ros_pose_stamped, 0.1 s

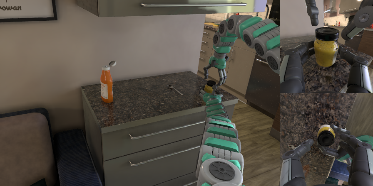R 576 -687 112, 13 -12 -99, -97 20 -15, 69, tips 0 -44 145, 12 42 146, -12 43 147. L 583 -691 49, 51 -86 2, -86 -51 -5, 52, tips 0 34 145, 12 -34 147, -12 -35 146. Camera 143 466 589, 57 -69 -44, -76 -64 2
right_pose: {position: {x: 0.5762, y: -0.6871, z: 0.1119}, orientation: {x: -0.627, y: 0.774, z: -0.085, w: 0.013}}
right_gripper: {position: 0.0690}
right_thumb: {thumb_x: 0.0000, thumb_y: -0.0436, thumb_z: 0.1454}
right_index: {index_x: 0.0115, index_y: 0.0423, index_z: 0.1462}
right_middle: {middle_x: -0.0115, middle_y: 0.0426, middle_z: 0.1467}
left_pose: {position: {x: 0.5832, y: -0.6908, z: 0.0493}, orientation: {x: 0.600, y: -0.361, z: 0.629, w: 0.337}}
left_gripper: {position: 0.0519}
left_thumb: {thumb_x: 0.0000, thumb_y: 0.0344, thumb_z: 0.1449}
left_index: {index_x: 0.0115, index_y: -0.0342, index_z: 0.1465}
left_middle: {middle_x: -0.0115, middle_y: -0.0350, middle_z: 0.1465}

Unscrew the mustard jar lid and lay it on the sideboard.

right_pose: {position: {x: 0.5771, y: -0.6873, z: 0.1039}, orientation: {x: -0.628, y: 0.773, z: -0.087, w: 0.013}}
right_gripper: {position: 0.0696}
right_thumb: {thumb_x: 0.0000, thumb_y: -0.0446, thumb_z: 0.1454}
right_index: {index_x: 0.0115, index_y: 0.0427, index_z: 0.1462}
right_middle: {middle_x: -0.0115, middle_y: 0.0430, middle_z: 0.1467}
left_pose: {position: {x: 0.5831, y: -0.6906, z: 0.0506}, orientation: {x: 0.597, y: -0.359, z: 0.632, w: 0.339}}
left_gripper: {position: 0.0374}
left_thumb: {thumb_x: 0.0000, thumb_y: 0.0017, thumb_z: 0.1333}
left_index: {index_x: 0.0115, index_y: -0.0072, index_z: 0.1396}
left_middle: {middle_x: -0.0115, middle_y: -0.0070, middle_z: 0.1395}
